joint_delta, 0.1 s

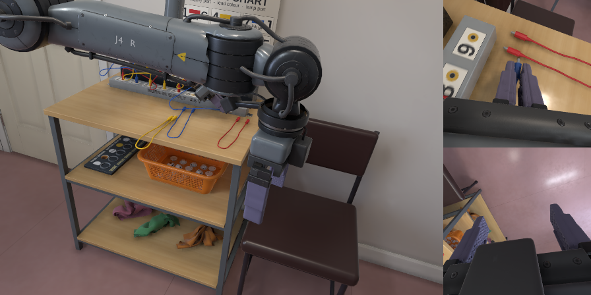R joints 19 -5 -16 71 2 -91 15, 524 -105 233, 0 0 -100, 0 -100 0, 94. L joints -16 45 -74 55 53 -11 -91, 157 516 52, 69 26 -67, 34 -94 -2, 11. Torso joints 696. Base. Camera 617 -513 564, -34 78 -52, 89 45 9

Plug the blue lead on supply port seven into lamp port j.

R500500500500500500500500 L495629482684458435435489
